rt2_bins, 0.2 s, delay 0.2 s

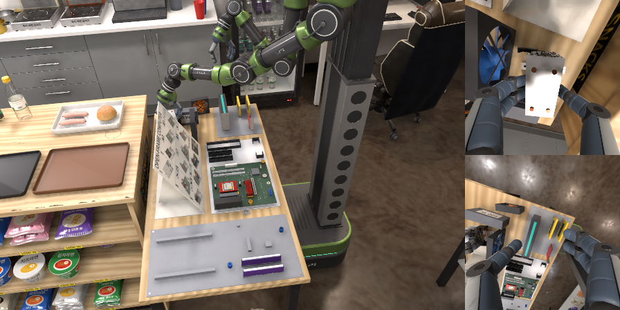R 391 -317 294, 0 0 -100, -91 -41 0, 65, tips 0 -42 145, 12 40 146, -12 40 146. L 666 -123 111, 0 0 -100, 97 23 0, 37, tips 0 27 144, 12 -28 146, -12 -28 146. Base. Camera 488 1295 1068, -6 -75 -65, -99 11 -4

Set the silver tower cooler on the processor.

0 128 128 128 128 128 128 123 128 128 128 128 128 128 128 128 128 128 128 152 128 128 128 209 128 128 128 128 128 128 128 128 128 128 128 128
